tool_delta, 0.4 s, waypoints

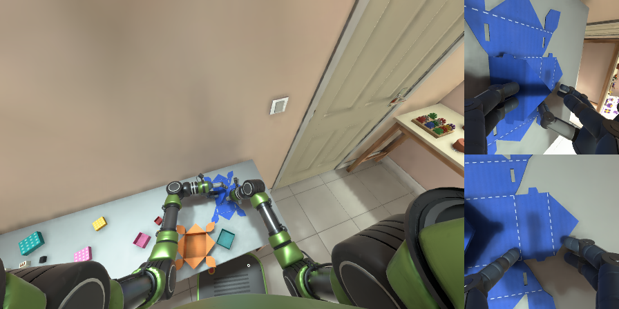R 34 879 353, 5 96 29, 97 -11 22, 60, tips 0 -40 146, 12 38 146, -12 38 146. L -62 835 370, 68 71 18, 69 -71 17, 60, tips 0 39 145, 12 -38 147, -12 -39 147. Base. Camera 903, 0 81 59, 100 0 0

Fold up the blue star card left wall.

R496499508498499499510t500491501i500500500m500500500 L500494528500500500499t500500500i500501500m500501500 B500500500
